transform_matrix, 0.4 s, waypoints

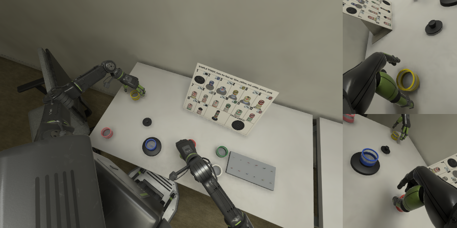R 322 -59 105, 6 10 -99, 52 84 12, 11, tips 15 28 124, 15 65 125, 7 43 73, -10 40 65, -21 39 59. L 468 396 53, 1 0 -100, -41 91 0, 96, tips 15 12 123, 24 -106 124, 6 -106 125, -10 -40 66, -21 -39 60. Base. Camera 161 -123 877, 35 26 -90, 59 -81 0
right matrix: -0.851 0.523 0.055 0.322 0.526 0.844 0.104 -0.059 0.008 0.118 -0.993 0.105; gripper: 0.011; thumb: 0.015 0.028 0.124; index: 0.015 0.065 0.125; middle: 0.007 0.043 0.073; ring: -0.010 0.040 0.065; little: -0.021 0.039 0.059
left matrix: -0.911 -0.412 0.009 0.468 -0.412 0.911 -0.001 0.396 -0.008 -0.004 -1.000 0.053; gripper: 0.096; thumb: 0.015 0.012 0.123; index: 0.024 -0.106 0.124; middle: 0.006 -0.106 0.125; ring: -0.010 -0.040 0.066; little: -0.021 -0.039 0.060
base: 0.000 0.000 0.000

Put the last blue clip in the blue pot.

right matrix: -0.647 0.761 0.046 0.375 0.762 0.645 0.051 -0.204 0.009 0.068 -0.998 0.096; thumb: 0.015 0.029 0.124; index: 0.016 0.065 0.125; middle: 0.007 0.044 0.074; ring: -0.010 0.040 0.066
left matrix: -0.911 -0.412 0.009 0.468 -0.412 0.911 0.000 0.395 -0.008 -0.004 -1.000 0.053; middle: 0.006 -0.107 0.125; ring: -0.010 -0.040 0.065
base: 0.000 0.000 -0.001
